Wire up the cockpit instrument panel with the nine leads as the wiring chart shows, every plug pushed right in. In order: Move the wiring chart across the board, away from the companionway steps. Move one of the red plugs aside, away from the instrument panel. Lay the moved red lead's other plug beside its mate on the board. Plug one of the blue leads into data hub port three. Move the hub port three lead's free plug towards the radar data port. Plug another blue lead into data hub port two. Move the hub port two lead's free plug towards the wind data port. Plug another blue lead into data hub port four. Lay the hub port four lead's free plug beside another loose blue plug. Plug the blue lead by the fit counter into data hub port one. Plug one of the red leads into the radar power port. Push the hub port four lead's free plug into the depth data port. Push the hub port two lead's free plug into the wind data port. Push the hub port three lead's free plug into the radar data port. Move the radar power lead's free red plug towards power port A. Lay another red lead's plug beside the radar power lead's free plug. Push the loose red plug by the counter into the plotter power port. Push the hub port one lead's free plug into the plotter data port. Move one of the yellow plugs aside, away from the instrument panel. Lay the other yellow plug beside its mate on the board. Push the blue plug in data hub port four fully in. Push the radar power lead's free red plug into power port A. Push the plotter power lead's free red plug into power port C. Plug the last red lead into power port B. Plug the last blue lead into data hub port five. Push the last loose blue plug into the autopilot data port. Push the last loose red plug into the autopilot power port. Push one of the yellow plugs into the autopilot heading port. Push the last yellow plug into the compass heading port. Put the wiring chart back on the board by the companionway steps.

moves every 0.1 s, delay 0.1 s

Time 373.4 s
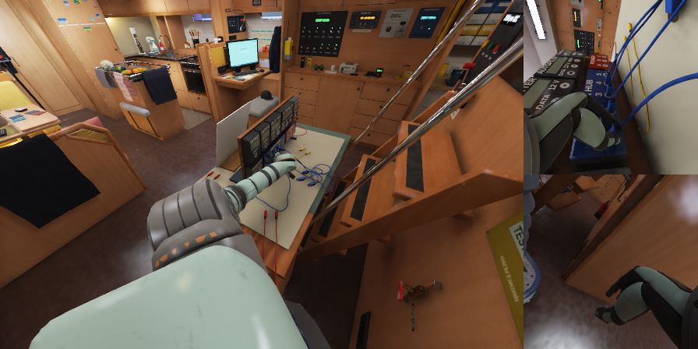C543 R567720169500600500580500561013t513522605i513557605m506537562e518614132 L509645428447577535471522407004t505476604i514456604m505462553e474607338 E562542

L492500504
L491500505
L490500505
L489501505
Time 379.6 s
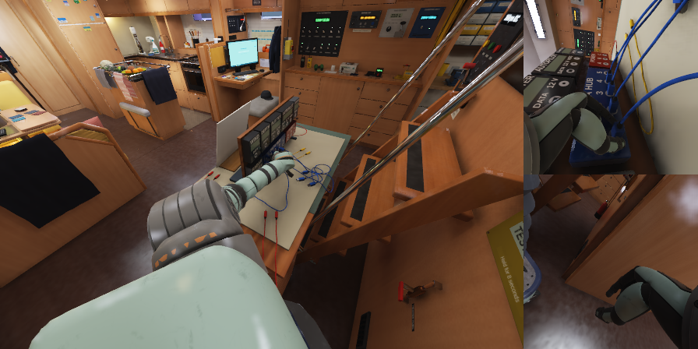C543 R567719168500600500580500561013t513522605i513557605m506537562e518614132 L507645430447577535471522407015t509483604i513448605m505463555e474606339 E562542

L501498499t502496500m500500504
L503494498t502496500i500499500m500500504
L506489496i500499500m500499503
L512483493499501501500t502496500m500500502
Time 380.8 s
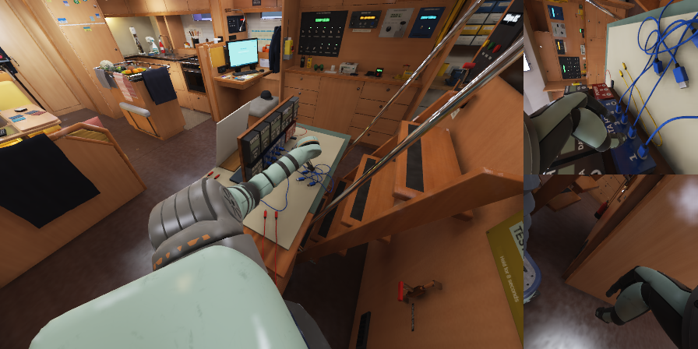C543 R567719168500600500580500561013t513522605i513557605m506537562e518614132 L531625417443575534451502413013t513478604i513443605m506463562e485606339 E562542

hold
L499498500500500500500
hold
hold
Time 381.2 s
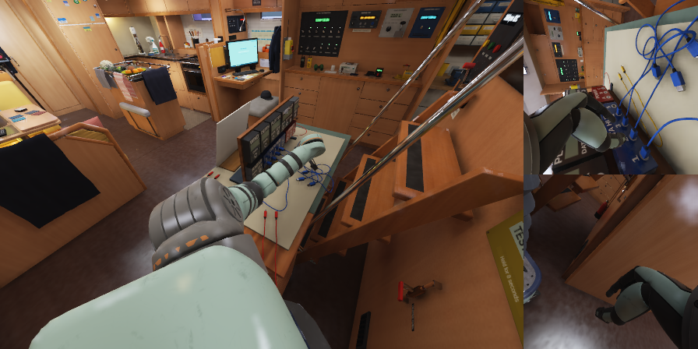C543 R567719168500600500580500561013t513522605i513557605m506537562e518614132 L532623416442574533450500414013t513478604i513443605m506463562e488605339 E562542

L500499499
hold
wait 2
L495501491500504500500t500498500i500502500
L489504482500510500500t501490498i501509498m500500499
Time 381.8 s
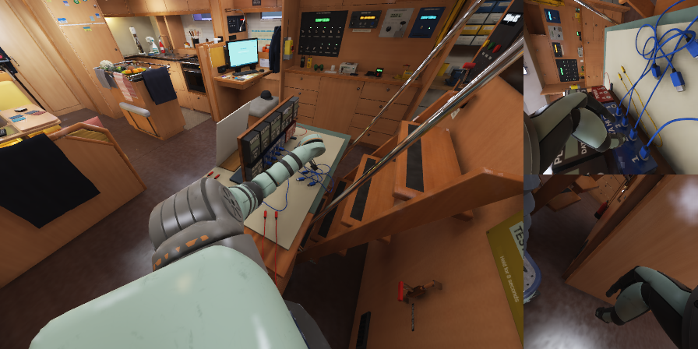C543 R567719168500600500580500561013t513522605i513557605m506537562e518614132 L532624416442574533450500414013t513478604i513443605m506463562e488605339 E562542

L482509471500516500500t500497500i500503500m499500500
L475513460500522500500t501490497i501510497m500500499
L470515453500526500500t499504501i499496501m500500501e422504479
L469516451500528500500
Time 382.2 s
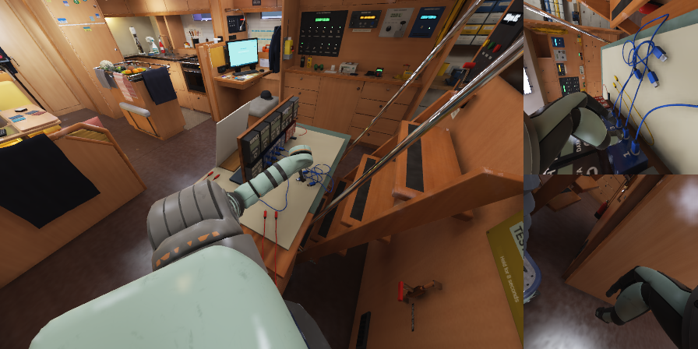C543 R567719168500600500580500561013t513522605i513557605m506537562e518614131 L527627406449574544435500424005t513473603i513448605m505463562e468612332 E562542

L469518449499529500500
L469518449499529500500t500503501
L469518450499529500500
L470518452499528500500
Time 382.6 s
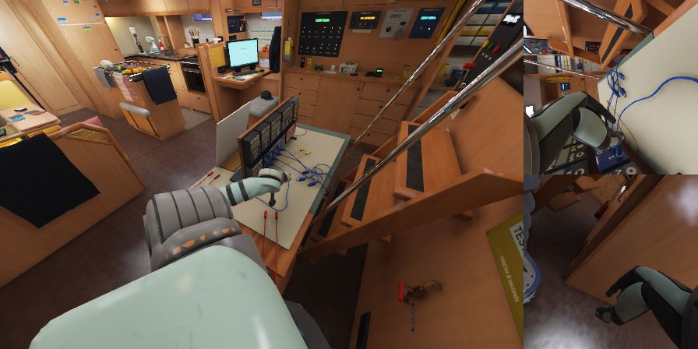C543 R567719169500600500580500561013t513522605i513557605m506537562e519614132 L513636383476574563407501463010t512476604i513445605m505463562e434604322 E562542

L473519456499525500500
L478521463499522500500
L485523475499515500500
L492524487499509500500
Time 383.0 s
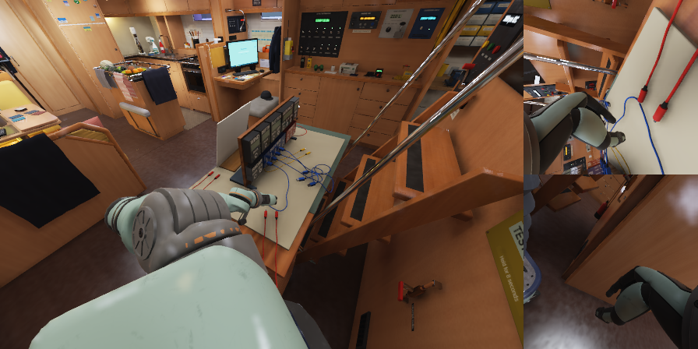C543 R567720169500600500580500561013t513522605i513557605m506537562e519614132 L502644364501574567400500500010t512477605i513445605m505463562e414589313 E562542

L497520495
L500513499
L501506499
hold
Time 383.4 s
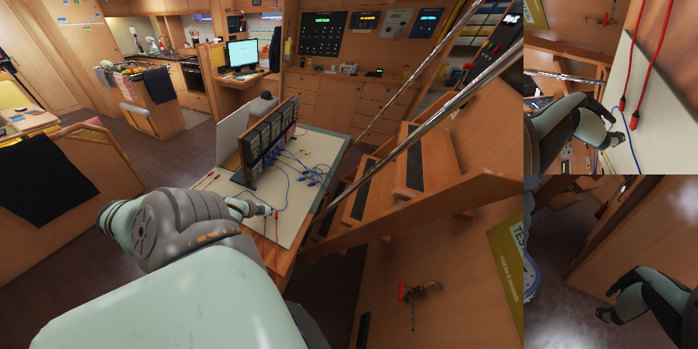C543 R567719169500600500580500561013t513522605i513557605m506537562e519614132 L500653360506574566400501508010t512477605i513445605m505463562e413589310 E562542

L501499500
hold
hold
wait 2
L501498502
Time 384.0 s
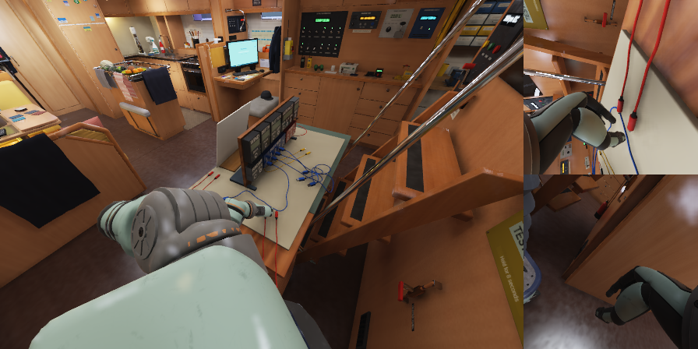C543 R567719169500600500580500561013t513522605i513557605m506537562e519614132 L500654360506575566400500508010t512477605i513445605m505463562e413590310 E562542

hold
hold
hold
L501504500
L502509499
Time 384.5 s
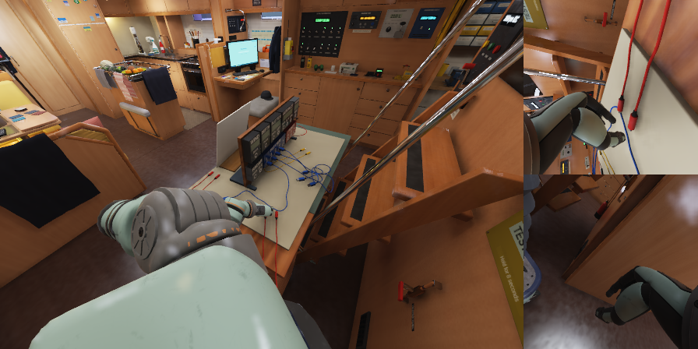C543 R567719169500600500580500561013t513522605i513557605m506537562e519614132 L500653361506575566400500508010t512477605i513445605m505463562e413589310 E562542

L502512499
L501513499
L501511499
L501507500
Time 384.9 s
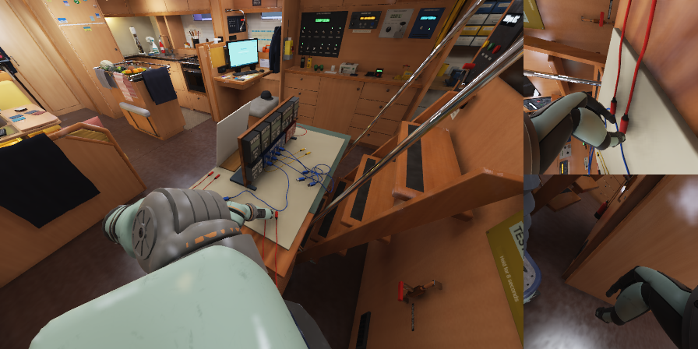C543 R567719169500600500580500561013t513522605i513557605m506537562e519614132 L500659360506575566400501508010t512477605i513445605m505463562e415593309 E562542

hold
L501500500
Lt500496500i500502500
Lt500494500i500505500
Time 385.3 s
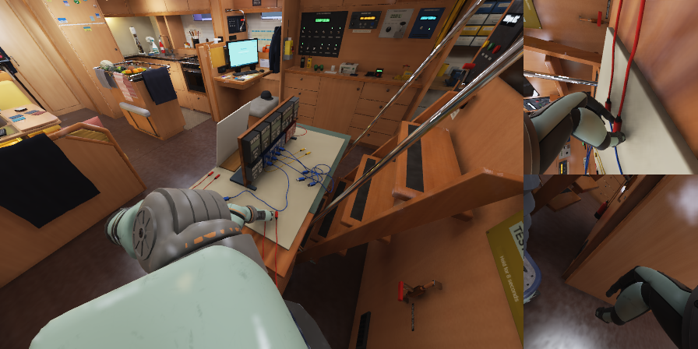C543 R567719169500600500580500561013t513522605i513557605m506537562e519614132 L500661360506575566400500508010t512477605i513445605m505463562e415594308 E562542

Lt500494500
Lt500494500i501505500
Lt500495500
Lt501496499i501504499
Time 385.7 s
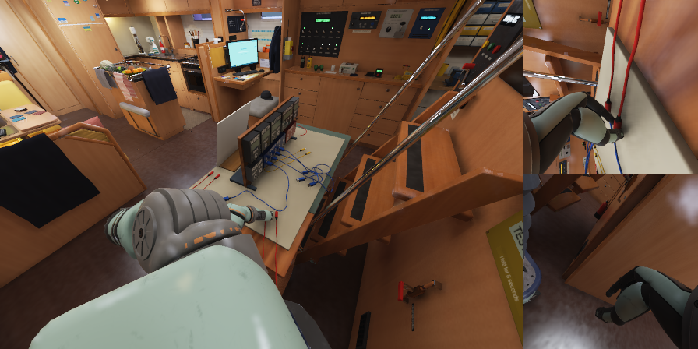C543 R567720169500600500580500561013t513522605i513557605m506537562e519614132 L500661360506575566400500508003t512471605i513449606m505463562e415595308 E562542

Lt501493497i501508497m500500498
Lt501489496i501511496m500500497
hold
Lt501488496i502511496m500500497
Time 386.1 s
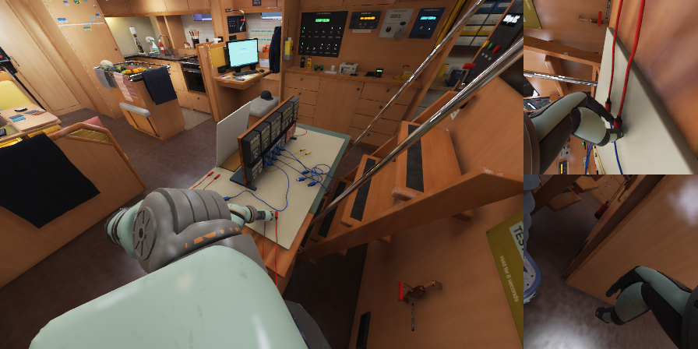C543 R567720169500600500580500561013t513522605i513557605m506537562e519614132 L500661360506575566400500508001t513471605i513450605m505463560e415594308 E562542

hold
Lm500500497
hold
L501498500
L501495500t502488496i502512496m500500498
L501490500m500500498
